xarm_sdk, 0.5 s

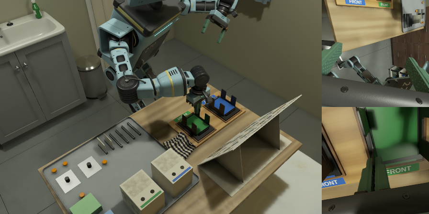R 537 -256 76, 1 0 -100, -27 -96 0, 2. L 410 100 265, 0 -74 -68, -52 -58 63, 110. Base. Camera 971 -1123 1029, -43 57 -69, 82 57 -4
right.set_servo_cartesian([537.1, -256.0, 75.5, -180.0, -0.7, -15.6])
right.set_gripper_position(18)
left.set_servo_cartesian([409.8, 100.2, 265.2, 137.0, -22.1, -22.3])
left.set_gripper_position(850)
base.move(0.0, 0.0, 0.0)

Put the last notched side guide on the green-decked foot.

right.set_servo_cartesian([536.9, -256.1, 71.7, -180.0, -0.6, -15.6])
right.set_gripper_position(172)
left.set_servo_cartesian([410.4, 100.1, 264.9, 136.9, -22.1, -22.3])
